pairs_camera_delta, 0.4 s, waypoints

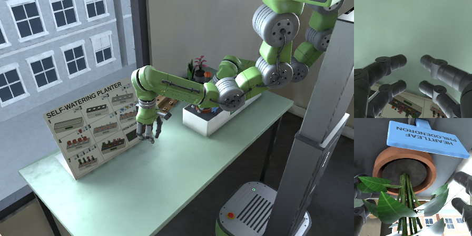R 121 -72 1436, -43 61 66, -47 47 -74, 102, tips 19 -61 146, 18 58 147, -18 59 146, -18 -59 147. L -103 71 1125, 1 79 61, -45 55 -71, 16, tips 19 16 147, 18 -16 146, -18 -16 147, -18 16 146. Base. Camera 1744, 0 -79 -61

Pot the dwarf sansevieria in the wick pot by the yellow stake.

R: position x=+4 y=-5 z=-4 rotation rx=+0.0 ry=+0.0 rz=+0.0 grip=-2 thumb thumb_x=-1 thumb_y=+3 thumb_z=+1 index index_x=+0 index_y=+0 index_z=+0 middle middle_x=+0 middle_y=+0 middle_z=+0 ring ring_x=+0 ring_y=+0 ring_z=+0 | L: position x=-1 y=+1 z=+1 grip=+1 thumb thumb_x=+0 thumb_y=+0 thumb_z=-1 index index_x=+0 index_y=+0 index_z=+0 middle middle_x=+0 middle_y=+0 middle_z=+0 ring ring_x=+0 ring_y=+0 ring_z=+0 | base forward=+0 left=+0 turn_left=+0.0
